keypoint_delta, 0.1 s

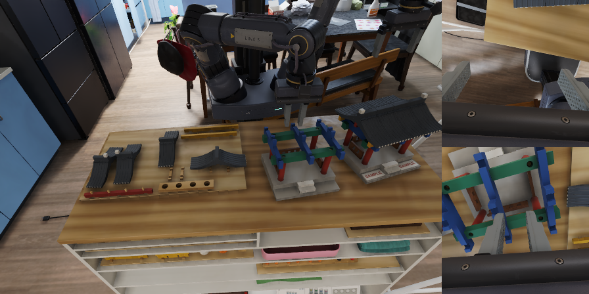R 170 434 558, 0 100 0, -100 0 4, 26. L 538 364 809, 0 100 0, -99 0 -14, 110. Base. Camera 650, -5 68 73, 100 8 0

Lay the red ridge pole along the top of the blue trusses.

R450514493499499493501499507 L500500500500500500500499500
